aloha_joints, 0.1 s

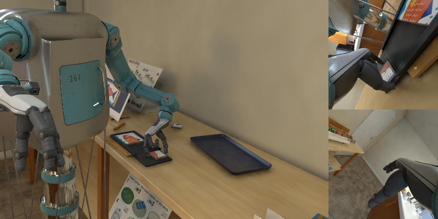R joints -21 61 39 134 36 -71 35, 411 -479 333, 36 -22 -91, 89 -21 40, 96, tips 15 -12 123, 21 106 124, 4 106 125. L joints -11 43 -7 107 82 -75 -120, 290 260 24, 37 -21 -90, 50 87 1, 48, tips 15 -5 124, 15 -91 125, 7 -44 70. Torso joints 439. Base. Camera 767 -804 572, -38 88 -29, 91 42 7
[-0.192, 0.749, -0.116, 1.864, 1.438, -1.313, -2.097, 0.50, 0.015, -0.005, 0.124, 0.015, -0.091, 0.125, 0.007, -0.044, 0.070, -0.367, 1.069, 0.676, 2.340, 0.626, -1.235, 0.616, 1.00, 0.015, -0.012, 0.123, 0.021, 0.106, 0.124, 0.004, 0.106, 0.125, 0.439, 0.000, 0.000, 0.000]

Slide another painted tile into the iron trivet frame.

[-0.181, 0.745, -0.123, 1.861, 1.433, -1.315, -2.093, 0.48, 0.015, -0.005, 0.124, 0.015, -0.089, 0.125, 0.007, -0.044, 0.073, -0.367, 1.069, 0.676, 2.339, 0.626, -1.235, 0.617, 1.00, 0.015, -0.012, 0.123, 0.021, 0.106, 0.124, 0.004, 0.106, 0.125, 0.439, 0.000, 0.000, 0.000]
